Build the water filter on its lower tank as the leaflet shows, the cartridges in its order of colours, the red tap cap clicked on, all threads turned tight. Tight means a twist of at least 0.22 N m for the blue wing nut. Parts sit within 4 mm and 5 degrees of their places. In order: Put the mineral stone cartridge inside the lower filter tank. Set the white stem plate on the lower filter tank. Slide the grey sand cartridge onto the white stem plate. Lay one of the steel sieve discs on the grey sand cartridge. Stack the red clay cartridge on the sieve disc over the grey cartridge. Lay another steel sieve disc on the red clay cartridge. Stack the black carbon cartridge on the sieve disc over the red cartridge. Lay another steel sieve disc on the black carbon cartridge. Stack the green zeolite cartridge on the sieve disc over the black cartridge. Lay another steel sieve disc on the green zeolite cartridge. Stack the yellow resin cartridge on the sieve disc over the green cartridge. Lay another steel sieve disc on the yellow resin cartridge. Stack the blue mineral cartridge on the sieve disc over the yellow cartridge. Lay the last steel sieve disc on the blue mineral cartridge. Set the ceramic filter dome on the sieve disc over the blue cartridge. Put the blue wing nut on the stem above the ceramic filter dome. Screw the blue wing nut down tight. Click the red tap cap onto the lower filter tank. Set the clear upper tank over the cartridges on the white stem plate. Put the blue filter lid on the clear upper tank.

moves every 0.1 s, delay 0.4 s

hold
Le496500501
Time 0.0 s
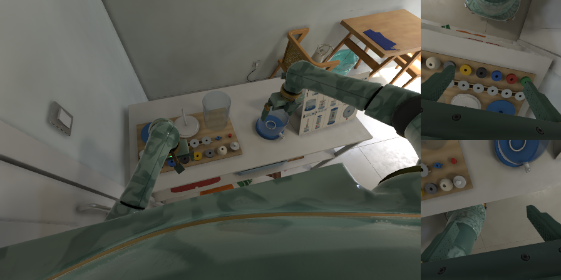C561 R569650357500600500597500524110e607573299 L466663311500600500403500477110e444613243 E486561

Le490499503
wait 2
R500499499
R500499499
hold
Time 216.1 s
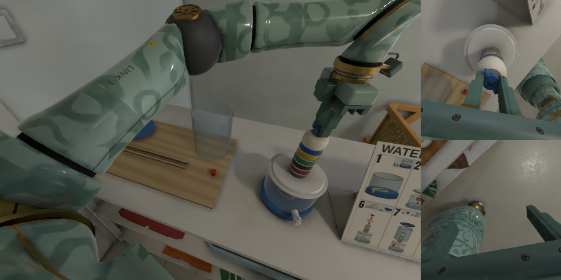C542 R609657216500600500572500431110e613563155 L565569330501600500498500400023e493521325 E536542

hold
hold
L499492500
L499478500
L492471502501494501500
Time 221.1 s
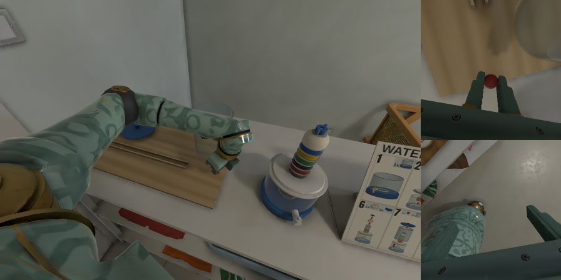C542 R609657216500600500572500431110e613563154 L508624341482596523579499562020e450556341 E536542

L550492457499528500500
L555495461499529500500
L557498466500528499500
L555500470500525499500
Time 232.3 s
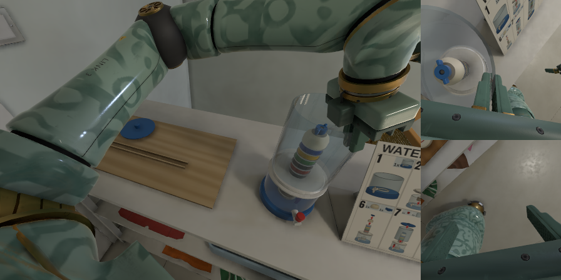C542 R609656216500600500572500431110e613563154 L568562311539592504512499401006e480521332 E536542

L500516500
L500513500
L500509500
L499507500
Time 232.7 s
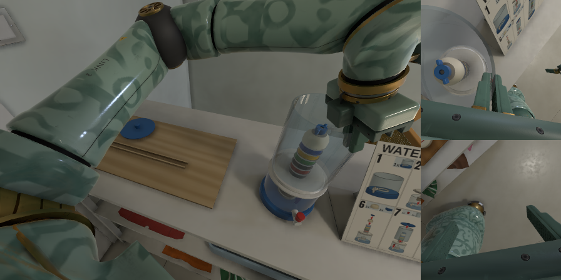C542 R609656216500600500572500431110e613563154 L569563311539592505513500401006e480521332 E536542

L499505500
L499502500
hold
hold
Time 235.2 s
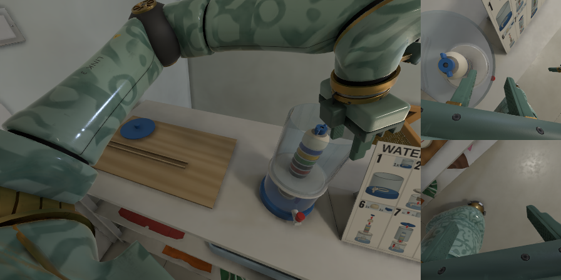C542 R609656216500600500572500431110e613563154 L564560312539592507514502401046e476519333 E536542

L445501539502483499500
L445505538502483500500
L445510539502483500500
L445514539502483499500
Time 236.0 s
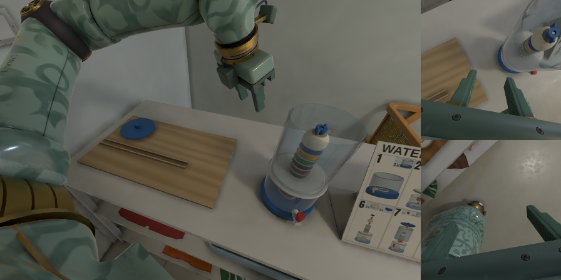C542 R609656216500600500572500431110e613563154 L517556343534589529557505418046e426523336 E536542

L451532533502484499500
L451533533502483499500
L451533533502484499500
L450533534502484500500
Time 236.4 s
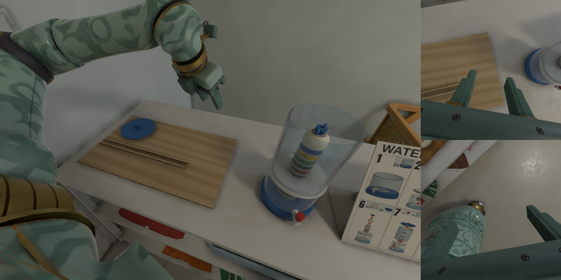C542 R609656216500600500572500431110e613563154 L495567358528588539576505435046e408534329 E536542

L450532533502484499500
L451532533502484499500
L451532533502484499500
L450532533502483499500
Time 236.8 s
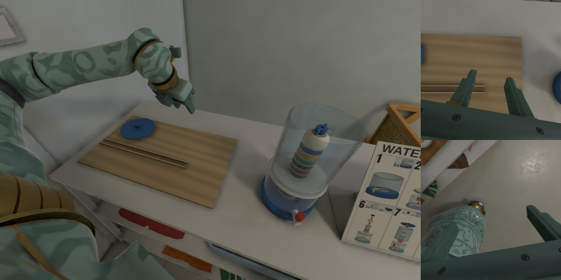C542 R609656216500600500572500431110e613563154 L474582373519586547589505455046e396542321 E536542

L450533533503483499500
L450533532503484499500
L450532532502484499500
L451532532502484499500
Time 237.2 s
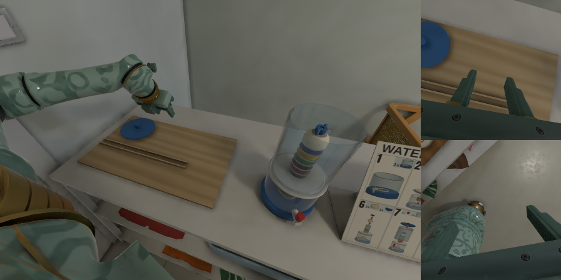C542 R609656216500600500572500431110e613563154 L455594385510585551597504474046e391545316 E536542

L452531532502484499500
L453531531502484498500
L461526525502487499500e514501516
L471519519502491500500
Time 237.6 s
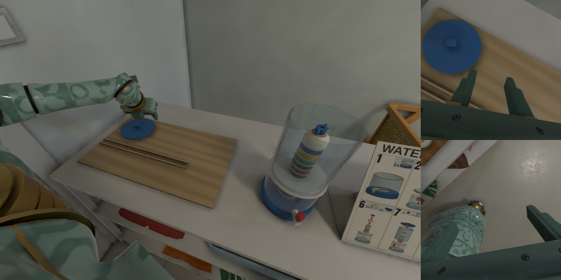C542 R609656216500600500572500431110e613563154 L431609401497583555600502501046e391546316 E536542

L485508511502495500500
L494503503
hold
hold
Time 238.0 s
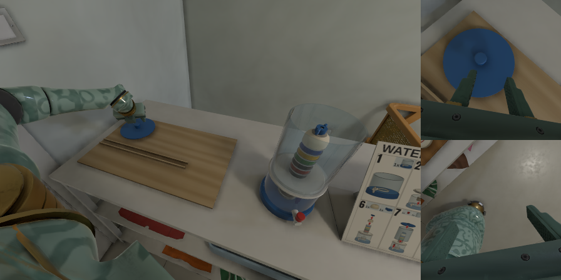C542 R609656216500600500572500431110e613563154 L413622413487582555597500522046e397547322 E536542

hold
hold
L501500500
L502500500
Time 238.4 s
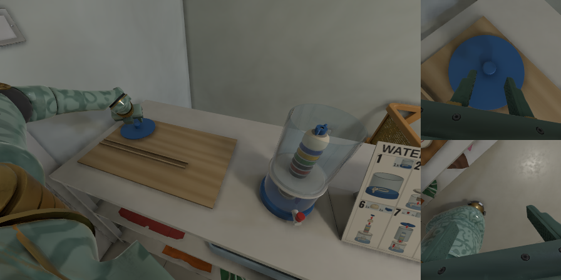C542 R609657216500600500572500431110e613563154 L410623415485582556597500525046e398548322 E536542

L501500500
hold
hold
L497509504
L495518508499500499500
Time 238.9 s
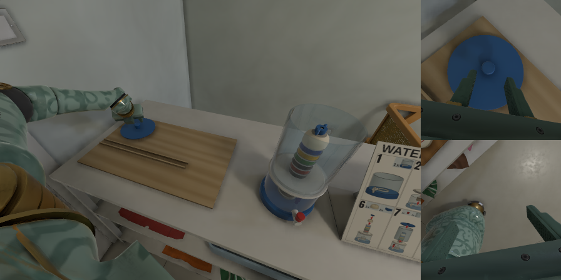C542 R609657216500600500572500431110e613563154 L410624415485582556597500525046e398548322 E536542

L494521510
L495518509
L497515508500500500500
L498512508
L499507505
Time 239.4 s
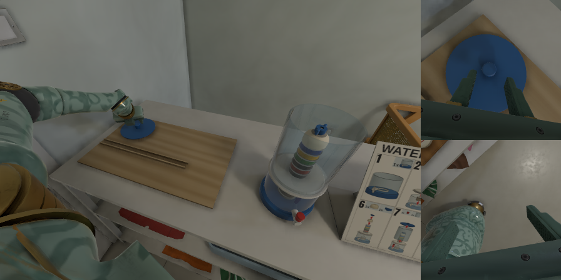C542 R609657216500600500572500431110e613563154 L409629417486582555597500525046e402550326 E536542

hold
L499500500
hold
hold
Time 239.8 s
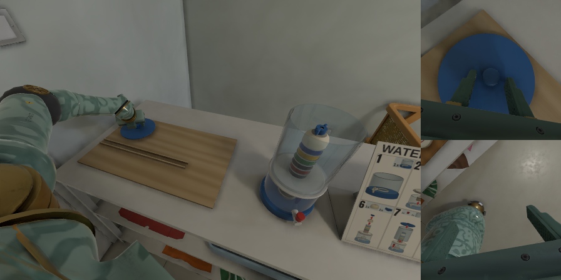C542 R609657216500600500572500431110e613563154 L408635421486582555597500525046e408553329 E536542

L500499500500500500460
L500499499500500500460
L500499499500500500460
hold
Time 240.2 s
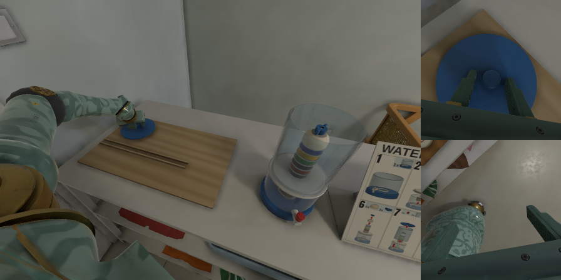C542 R609657216500600500572500431110e613563154 L408636421486582555597500525046e408553329 E536542

L500496500
L502481499
L508465495500502500500
L523458487500509500500
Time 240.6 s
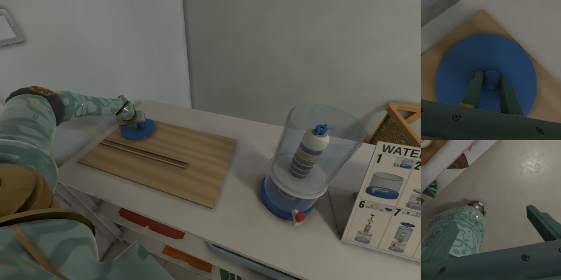C542 R609657216500600500572500431110e613563154 L408635421486582555597500525026e408553329 E536542

L538460479500515500500
L547463475500519500500
L550466473500520500500
L552466471500520500500
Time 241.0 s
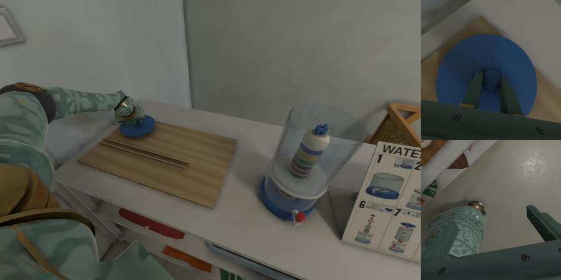C542 R609657216500600500572500431110e613563154 L409628420487582555597500524026e404550327 E536542

L552466471500520499500
L552467471499520499500
L552467471499520500500
L552467471500520500500
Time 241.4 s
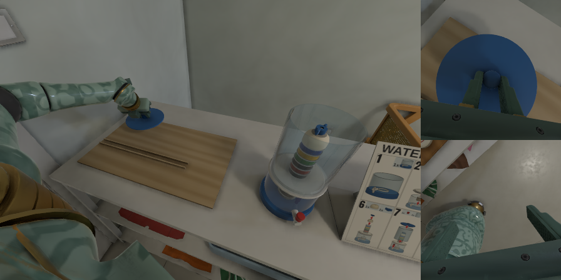C542 R609657216500600500572500431110e613563154 L428612410501582557600500499026e394546319 E536542

L552467470500520500500
L552466470500520500500
L552467470500520500500
Re500501500 L551467470499520500500e515487514
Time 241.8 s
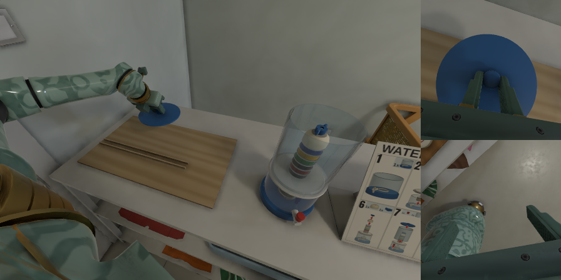C542 R609657216500600500572500431110e613563154 L450598398517582554595500470026e392545316 E536542

L552466469499520499500
L551465469500520499500
L551468469500520500500
L550467470500519500500
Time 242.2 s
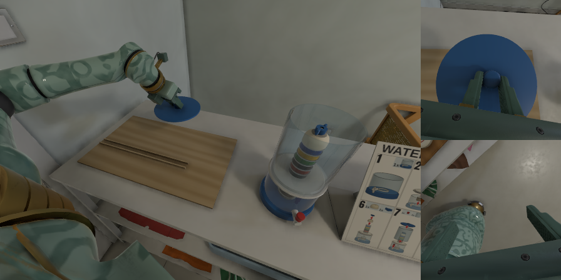C542 R609657216500600500572500431110e613563154 L475582384533582546580501440026e397541321 E536542

L551466469500520500500e531477516
L551467468500520500500e532475514
L549469469500519499500
L548476469500518499500
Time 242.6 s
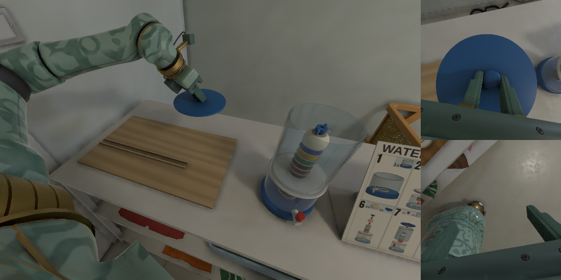C542 R609656216500600500572500431110e613563154 L497567371545583534560500420026e407534329 E536542

L546485471500517500500
L543492474500516500500
L536497478499513499500
L521499486499507499500
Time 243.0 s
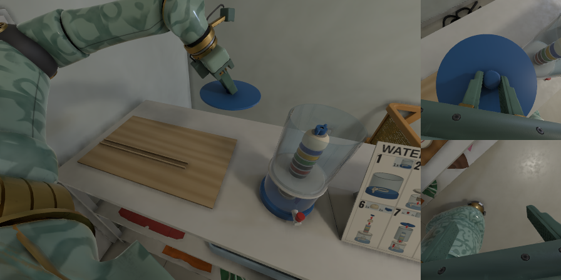C542 R609657216500600500572500431110e613564154 L516555359552583521537500407026e419526334 E536542

L506499495500502499500
hold
hold
L500500500
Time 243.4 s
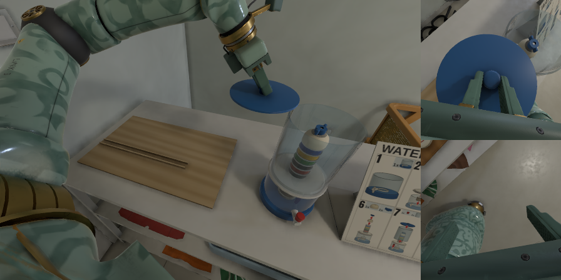C542 R609657216500600500572500431110e613564154 L536551347556583507513500401026e435522338 E536542

hold
L506500496
L518500489
L529501483
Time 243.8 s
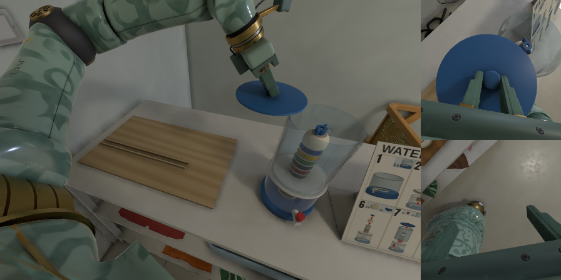C542 R609657216500600500572500431110e613563154 L536551347556582507513500401026e436522338 E536542

L535501479e533491500
L536501478e534490498
L535501479
L533501480
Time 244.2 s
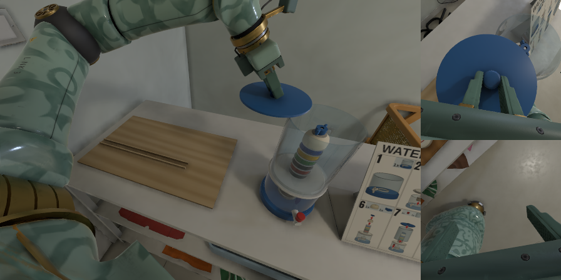C542 R609657216500600500572500431110e613563154 L540552345556582507513500401026e439521338 E536542

L531502481
L523505485
L510509492
L501511498
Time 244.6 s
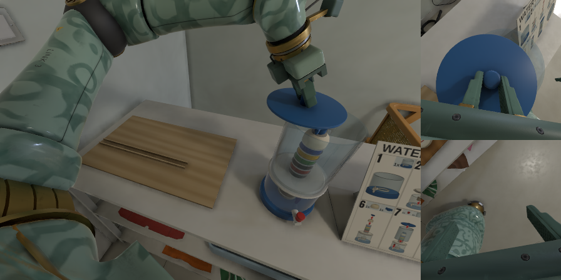C542 R609656216500600500572500431110e613563154 L555552336556583507513500401026e454517337 E536542

L499510500
L499507500
hold
hold
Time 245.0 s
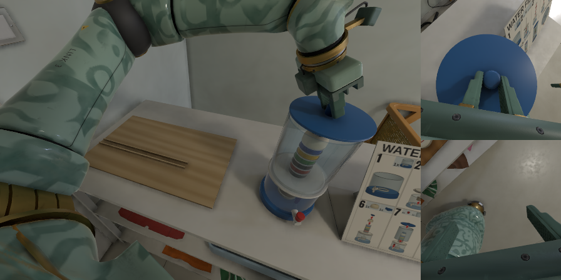C542 R609656216500600500572500431110e613563154 L565555330556583507513500401026e464517336 E536542

hold
L500499500500500500500
hold
hold
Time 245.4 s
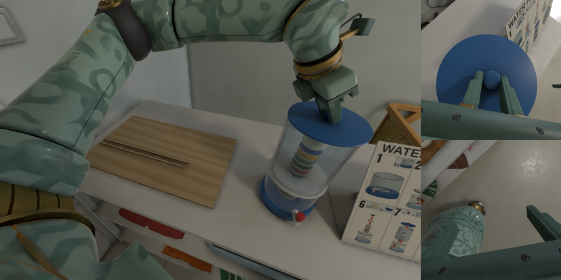C542 R609656216500600500572500431110e613563154 L565557330557582507513500401026e464519337 E536542

hold
L499500500500500500522
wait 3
L499499499
L493492499500500501500
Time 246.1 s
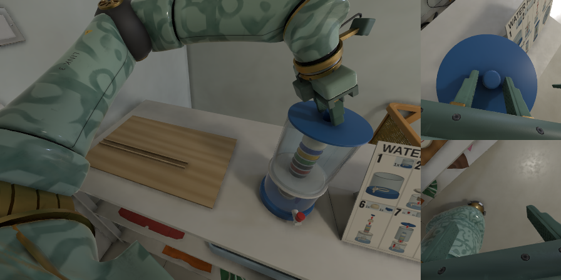C542 R609656216500600500572500431110e613563154 L565558330557582507513500401048e464519337 E536542

L484482499
L472479502
L461482507
L453489513
L449495517
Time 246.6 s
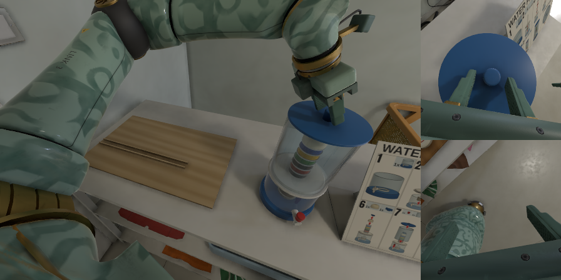C542 R609656216500600500572500431110e613563154 L563555330556583507513500401048e463518337 E536542

L449499519
L448500519
L453500517
L462500514
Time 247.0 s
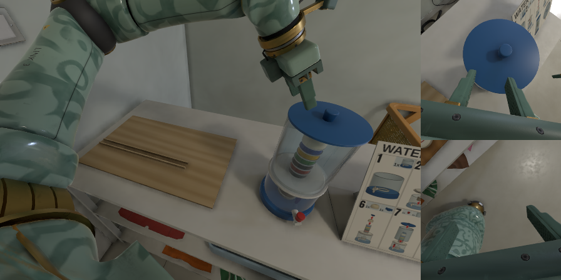C542 R609656216500600500572500431110e613563154 L546549334556582507513500401048e448517337 E536542

L477501508
L491500503
hold
hold
